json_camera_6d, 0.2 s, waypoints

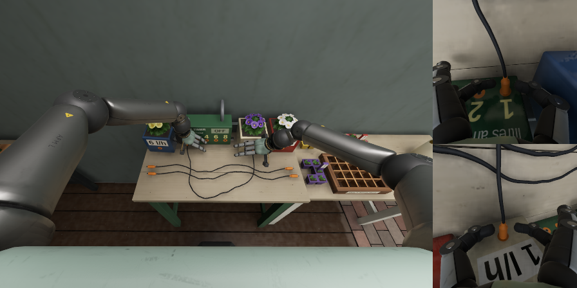R 182 44 868, -35 29 89, -94 -11 -34, 30, tips 0 -26 129, 23 92 138, 0 23 130, -23 94 136. L -152 0 899, -4 36 93, -99 -16 2, 29, tips 0 25 129, 23 -94 136, 0 -22 130, -23 -91 137. Base. Head 0 54. Camera 1608, 0 -58 -81
{"right": {"position": [0.182, 0.044, 0.868], "rotation": [0.002, 0.953, -0.304, -0.935, -0.106, -0.338], "gripper": 0.030, "thumb": [0.000, -0.026, 0.129], "index": [0.023, 0.092, 0.138], "middle": [0.000, 0.023, 0.130], "ring": [-0.023, 0.094, 0.136]}, "left": {"position": [-0.152, 0.000, 0.899], "rotation": [-0.152, 0.922, -0.357, -0.988, -0.156, 0.018], "gripper": 0.029, "thumb": [0.000, 0.025, 0.129], "index": [0.023, -0.094, 0.136], "middle": [0.000, -0.022, 0.130], "ring": [-0.023, -0.091, 0.137]}, "base": [0.000, 0.000, 0.000], "head": [0.002, 0.943]}

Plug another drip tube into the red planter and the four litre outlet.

{"right": {"position": [0.182, 0.044, 0.868], "rotation": [0.006, 0.953, -0.304, -0.935, -0.102, -0.339], "gripper": 0.029, "thumb": [0.000, -0.023, 0.129], "index": [0.023, 0.102, 0.130], "middle": [0.000, 0.023, 0.130], "ring": [-0.023, 0.102, 0.130]}, "left": {"position": [-0.152, 0.000, 0.898], "rotation": [-0.148, 0.920, -0.362, -0.988, -0.151, 0.020], "gripper": 0.028, "thumb": [0.000, 0.024, 0.129], "index": [0.023, -0.101, 0.130], "middle": [0.000, -0.023, 0.130], "ring": [-0.023, -0.099, 0.132]}, "base": [0.000, 0.000, 0.000], "head": [0.000, 0.943]}
